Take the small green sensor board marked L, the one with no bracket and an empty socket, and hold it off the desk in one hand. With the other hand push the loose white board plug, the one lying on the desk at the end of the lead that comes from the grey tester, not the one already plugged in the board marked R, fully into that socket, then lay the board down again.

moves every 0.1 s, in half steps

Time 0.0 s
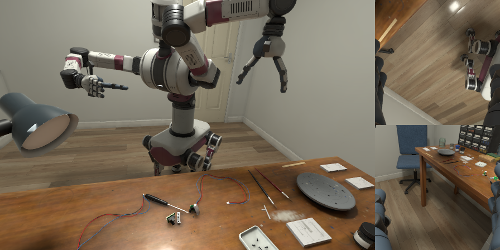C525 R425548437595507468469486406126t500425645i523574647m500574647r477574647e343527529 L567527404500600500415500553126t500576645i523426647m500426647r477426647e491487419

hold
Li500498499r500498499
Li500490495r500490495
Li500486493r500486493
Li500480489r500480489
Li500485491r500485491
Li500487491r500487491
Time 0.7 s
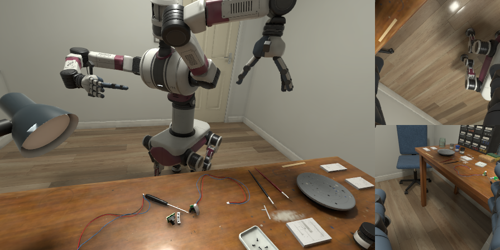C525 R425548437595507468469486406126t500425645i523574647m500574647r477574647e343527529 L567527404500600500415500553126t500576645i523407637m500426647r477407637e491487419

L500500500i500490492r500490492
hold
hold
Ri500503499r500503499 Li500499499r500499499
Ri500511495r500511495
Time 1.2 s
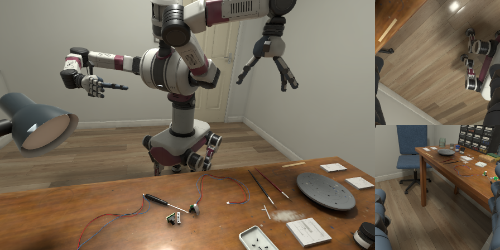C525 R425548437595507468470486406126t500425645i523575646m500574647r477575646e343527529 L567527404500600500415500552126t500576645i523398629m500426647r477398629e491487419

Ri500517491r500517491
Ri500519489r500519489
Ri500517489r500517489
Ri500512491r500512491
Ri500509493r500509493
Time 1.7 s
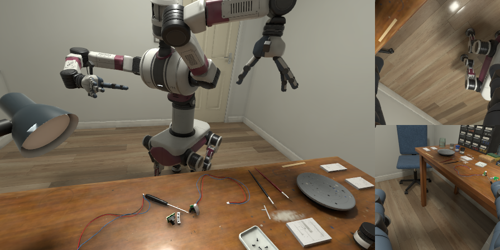C525 R425548437595507468470486406126t500424645i523598633m500574647r477598633e343527529 L567527404500600500415500552126t500576645i523398629m500426647r477398629e491487419

hold
hold
L501500498
L502502494498502499500
L506506485496504495500
L512508474493508492500e498498503
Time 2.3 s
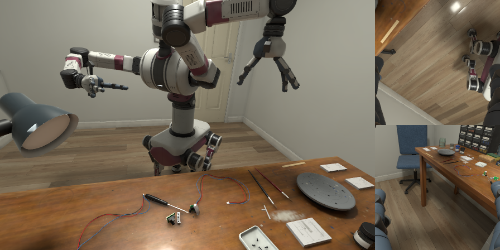C525 R425548437595507468470486406126t500424645i523603629m500574647r477603629e343527529 L568527403501600499416502554126t500576645i523398629m500426647r477398629e491487419

L516512459493510490500e498494506
L519512449490512487500e498494506
L518514436485514484500e495496506
L518516423480518483500e495500504
L515516408479518481500e499496504
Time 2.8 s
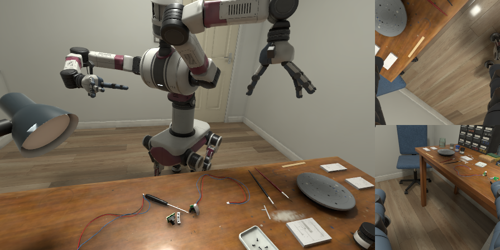C525 R425548437595507468470486406126t500424645i523603629m500574647r477603629e343526529 L573531388512598487424518562126t500576645i523398629m500426647r477398629e491486420

L510516394475518481500e493494510
L501510386469518479500e494492511
L491506376463518479500e492494511
L479502366460516480500e489496512
L466496359456514482500e489496512
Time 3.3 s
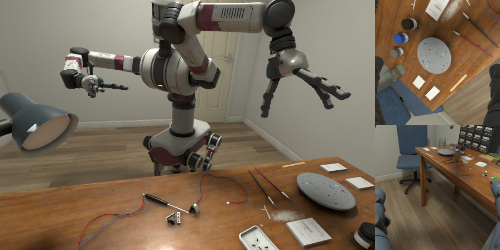C525 R425548437595507468469486406126t500424645i523603629m500574647r477603629e343527529 L572534356525587458440548564126t500576645i523398629m500426647r477398629e490485422

L454488362452510484500e491490516
L440480367448506489500e492488517
L426476373446502492500e488490519
L417472384445496496500e488490519
L411466402446490502500e488490519
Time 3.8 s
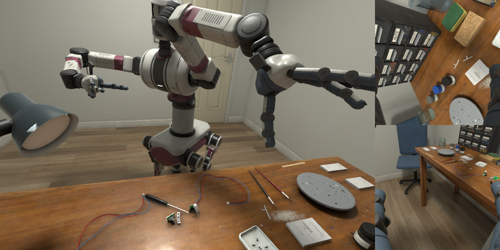C525 R425548437595507468469486406126t500424645i523603629m500574647r477603629e343527529 L555528321530558424447576537126t500576645i523398629m500426647r477398629e488483426

L405464423450484507500e488490519
L405470443454478511500e488492519
L450468467463470499500e488502509
L528458493477456477500e490518490
L578458519493446462500e494526478
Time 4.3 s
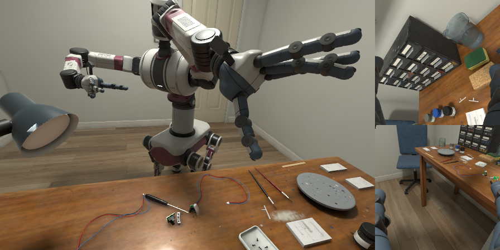C525 R425548437595507468469486406126t500424645i523603629m500574647r477603629e343527529 L540520308546530416443582498126t500576645i523398629m500426647r477398629e486482428

L586482542510440460500e496532472
L571504559525438467500e500530470
L538548549524446491500e511528466
L488604513502460527500e534524455
R500504500 L445648476479470551500e551526446
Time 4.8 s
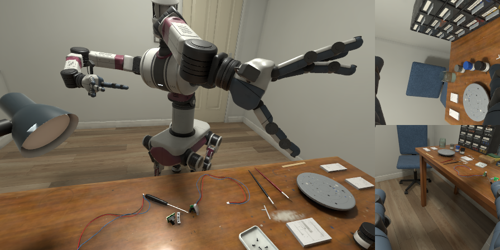C525 R425548438595507468470486406126t500424645i523603629m500574647r477603629e343526529 L555526319585528455462591485126t500576645i523398629m500426647r477398629e488489420

L424642468465470559500e563520447
L425614483461464561500e566518452
L428590493461460561500e563516460
L432574494464456561500e560520460
L441550498466452557500e560518468
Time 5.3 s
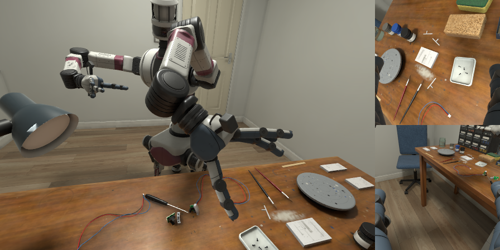C525 R425548437595507468469486406126t500424645i523603629m500574647r477603629e343527529 L537555315575556466435555447126t500576645i523398629m500426647r477398629e504495408

L450530503469448554500e558518474
L461516505471444551500e561518476
L471508505477442547500e555522477
L481496505480444543500e553518483
L491488508483446540500e546512485
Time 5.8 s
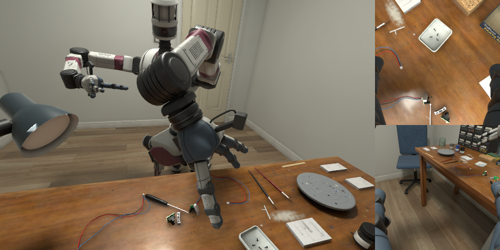C525 R425548437595507468469486406126t500424645i523603629m500574647r477603629e343527529 L525562317553583484462506408126t500576645i523398629m500426647r477398629e518500401

L498484509486448535500e546514489
L503484510491450531500e542516491
L508484509494454528500e537514491
L511482508495458524500e531510496
L511482508497464520500e524510498
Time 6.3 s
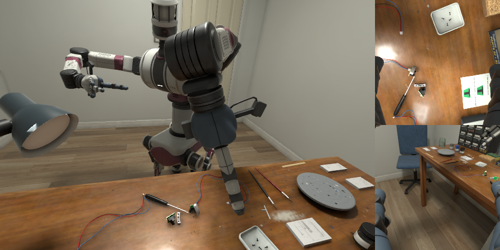C525 R425548437595507468470486406126t500424645i523603629m500574647r477603629e343526529 L525557320533594495506493400126t500576645i523398629m500426647r477398629e528503399

L511488506498470516500e521510496
L510492503500476513500
L509492504500482510500
L506494505500488507500
hold
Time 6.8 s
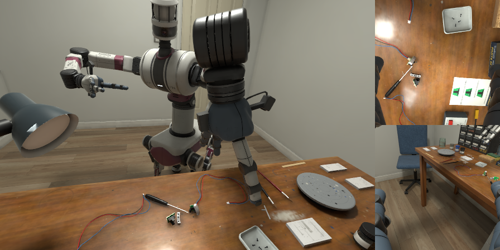C525 R425548437595507468470486406126t500424645i523603629m500574647r477603629e343527529 L528555321522598500527494404126t500576645i523398629m500426647r477398629e533504398

L500500500
hold
hold
hold
L492508501498496506500t500492500m500509500
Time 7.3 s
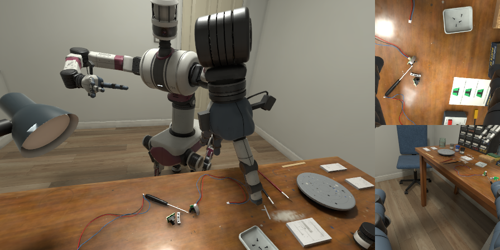C525 R425548437595507468470486406126t500424645i523603629m500574647r477603629e343527529 L528555321522598501528494404126t500576645i523398629m500426647r477398629e533504398

L482514504495492514500t500488500m500512500
L476520509490488520500t500489500m500511500
L469524511489484524500t500491499m500511499
L466528512489484527500t500492500m500511500
L464530511489484527500t500493500m500511500
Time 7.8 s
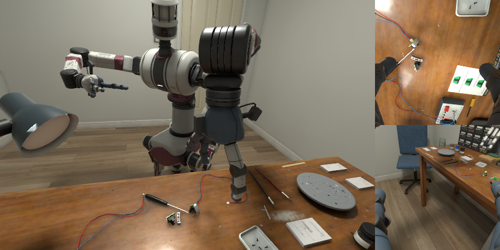C525 R425548437595507468470486406126t500424645i523603629m500574647r477603629e343527529 L520560323505600494540493408100t500561645i523398629m500444647r477398629e544499402

L466528512489484527500t500494500m500512500
L466526512489484527500t500493500m500510500e565512514
L466528512491484528500t500493499m500505500e566522512
L467530510491484528500t500492499m500504500e562526512
L469524511491486526500t500491500m500502500e557530511
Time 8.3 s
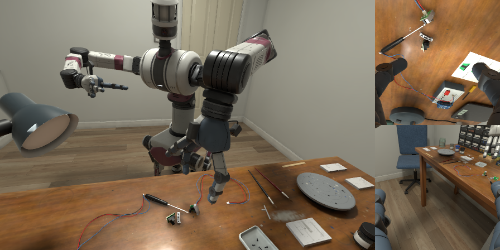C525 R425548437595507468470486406126t500424645i523603629m500574647r477603629e343526529 L511568326482597484554497416079t500552645i523398629m500455647r477398629e559502405

L474522511491488521500t500499500m500507499e548530509
L481518505492492517500t500485500i500504503m500528495r500504503e538524509
L486510505496494512500t500497500i500499500m500499500r500499500e525520504
Lt500497500i500499499m500493501r500499499
L499504502499500502500t500500499m500487502
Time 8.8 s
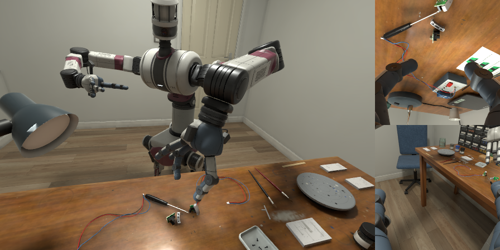C525 R425548437595507468470486406126t500424645i523603629m500574647r477603629e343527529 L506571328471593478561500421062t500544645i523398630m500464646r477398630e568508406

Lt500501499m500493500
Lt500501500
L498500499t500496500m500504500
L495512496t500488500m500512500
L494524495m500512500e495516494
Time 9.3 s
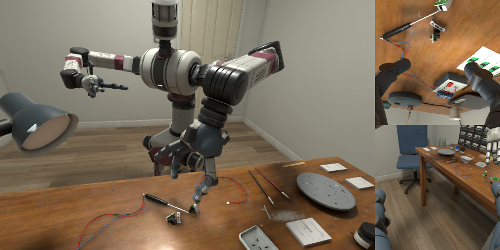C525 R425548437595507468470486406126t500424645i523603629m500574647r477603629e343527529 L505573328470593477560500420062t500541645i523398629m500461647r477398629e568508406

L490534493500498500500t500488500m500512500e496526489
L488540493t500488500m500512500e490520487
L486544492t500492500m500507500e485518486
L486544492500498500500t500489498i500502502m500516496r500502502e486516489
L486540492t500497500i500499500m500503500r500499500e483510490
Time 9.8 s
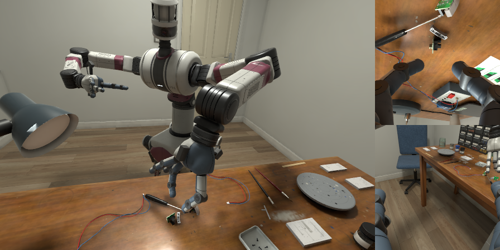C525 R425548437595507468469486406126t500424645i523603629m500574647r477603629e343527529 L502583326471593477562500421031t500526645i523398629m500478646r477398629e565513403

L489534494t500491497i500501501m500513496r500501501e484508491
L491526496t500477491i500504504m500530485r500504504
L494518495t500496499i500501500m500505499r500501500
Lt500505503i500497497m500488505r500497497
L500502500t500510504i500496497m500481508r500496497
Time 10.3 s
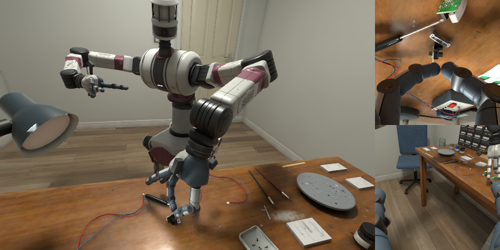C525 R425548437595507468470486406126t500424645i523603629m500574647r477603629e343527529 L500589325471593477562500421006t500516642i523400631m500492643r477400631e562515401

hold
hold
L498506499
L497514498i500499499r500499499
L497522498
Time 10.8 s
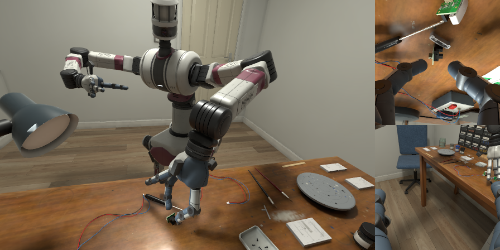C525 R425548437595507468470486406126t500424645i523603629m500574647r477603629e343527529 L500590325471593477562500421025t500522645i523399631m500480646r477399631e561516400

L497524498499498502500
L497520498
L497514498
L498506499
hold
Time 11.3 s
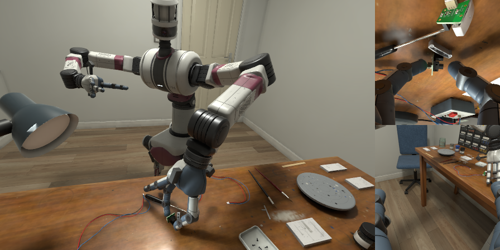C525 R425548437595507468470486406126t500424645i523603629m500574647r477603629e343527529 L499595324470592476563500422025t500522645i523399631m500480647r477399631e560518400

Lt500497500m500504500
Lt500496500m500505500
hold
Lt500496500m500505500
Lt500496500m500505500
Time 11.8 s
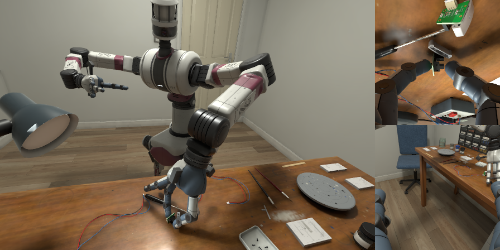C525 R425548437595507468470486406126t500424645i523603629m500574647r477603629e343527529 L499595324470592476563500422015t500518645i523399631m500485647r477399631e560517400

Lt500496500m500505500
Lt500496500m500505500
Lt500499499i500499499m500504498r500499499
Lt500496498i500501500m500508496r500501500
Lt500493497i500504503m500513494r500504503
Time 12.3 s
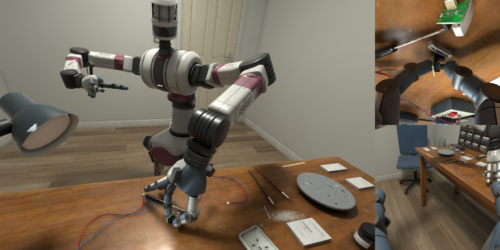C525 R425548437595507468470486406126t500424645i523603629m500574647r477603629e343527529 L499595324470592476563500422011t500517645i523400631m500488646r477400631e560517400

Lt500492497i500507505r500507505
Lt500492497i500506504r500506504
Li500504503r500504503
hold
Li500499499r500499499
R501500498t500504500m500496500
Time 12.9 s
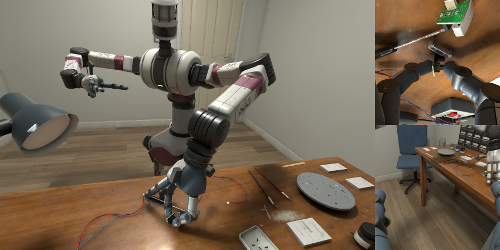C525 R425548437595507468470486406126t500424645i523603629m500574647r477603629e343527529 L499595324470592476563500422010t500516644i523412640m500488646r477412640e560517400

R507504490499502502500t500512500m500488500 L500496500
R512510481498506503500 L500492500
R519514472496510505500t500510499m500489499 L500486500
R523518467495512506500t500508499m500490499 L500484500
R525520464494512508500t500507500m500489500 L500480500
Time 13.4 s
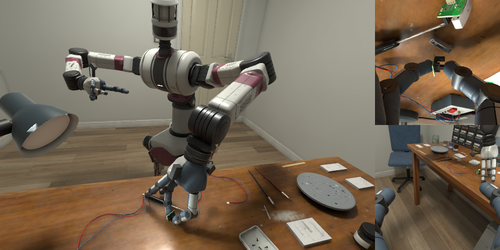C525 R428550433593509464465483408105t500437645i523603629m500560647r477603629e344527525 L499593324470592476563500422010t500516644i523415643m500488646r477415643e561516400

R526520462494512508500t500506500m500488500 L500476500500502500500
R528518463495512506500t500506500m500487498 L498468503500510497500
R525518464495512506500t500507500m500488494 L495464506499520494500
R525518464495512506500t500508500m500487488 L492468511500536490500
R525520464494512508500t500509500m500488486 L486476515498550486500
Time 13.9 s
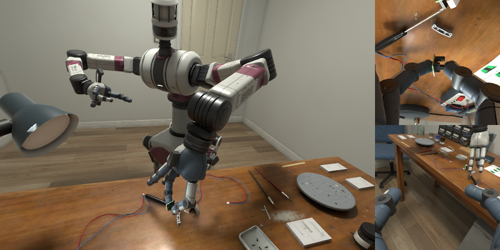C525 R434555422588513454457476413077t500446645i523603629m500541643r477603629e346530516 L498585325471593479554498416010t500516644i523415643m500488646r477415643e560514401

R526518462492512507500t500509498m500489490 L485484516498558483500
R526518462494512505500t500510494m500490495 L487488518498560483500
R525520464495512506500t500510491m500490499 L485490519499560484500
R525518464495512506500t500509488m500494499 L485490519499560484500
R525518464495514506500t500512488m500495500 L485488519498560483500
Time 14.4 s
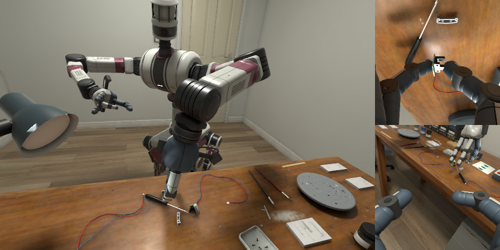C525 R442561411581515443450469420044t500462637i523603629m500523631r477603629e349535507 L494581330477597493497492400010t500516644i523415643m500488646r477415643e554513399

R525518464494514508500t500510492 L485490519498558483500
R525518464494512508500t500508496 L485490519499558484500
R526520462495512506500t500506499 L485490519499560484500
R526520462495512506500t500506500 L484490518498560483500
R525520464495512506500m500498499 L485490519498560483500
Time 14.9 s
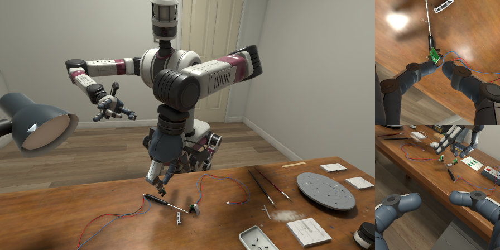C525 R449566401573517434443461427030t500473629i523603629m500521631r477603629e354541498 L491578336490600500444494417000t500513643i523415643m500495643r477415643e547512397

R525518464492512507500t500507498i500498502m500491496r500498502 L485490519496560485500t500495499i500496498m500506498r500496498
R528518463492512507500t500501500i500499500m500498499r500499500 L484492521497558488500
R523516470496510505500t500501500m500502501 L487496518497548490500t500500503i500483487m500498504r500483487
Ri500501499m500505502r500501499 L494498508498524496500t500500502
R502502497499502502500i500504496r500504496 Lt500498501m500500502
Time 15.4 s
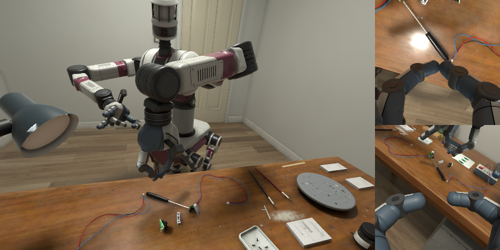C525 R454570393567518428440456434023t500477629i523599632m500518630r477599632e360547490 L488577340500600499414499449000t500511644i523406637m500495645r477406637e543510397

Ri500504496r500504496 L500500500500500500500t500496500
Ri500504496m500501500r500504496 Lt500495500
L500500500t500499500i500499499m500496500r500499499
L502498497499488502500t500509500m500488500
L502500494498472503500t500513500m500486500
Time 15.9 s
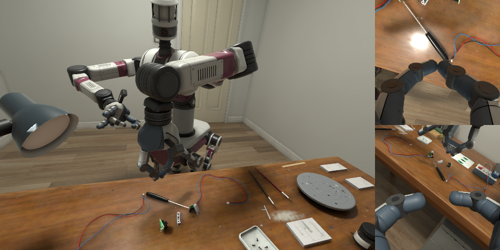C525 R454570393566518427440455434026t500477629i523599632m500521631r477599632e360547490 L488576340500600498415499447002t500510645i523398629m500491647r477398629e543510397

L503502490496454502500m500488500
L505502486496442502500t500508500
L505500484495436504500
L506500485495434504500
L504500485495434504500
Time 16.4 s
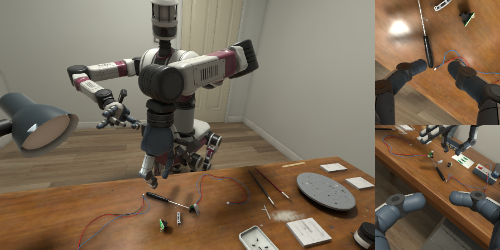C525 R454570393566518427440455434026t500477629i523599632m500521631r477599632e360547490 L489577336499600494453494412025t500522645i523398629m500479647r477398629e543509398

L504502485495434504500
L504502485495434504500
L505500486495436504500
L505500486495436504500
L505500484495434504500
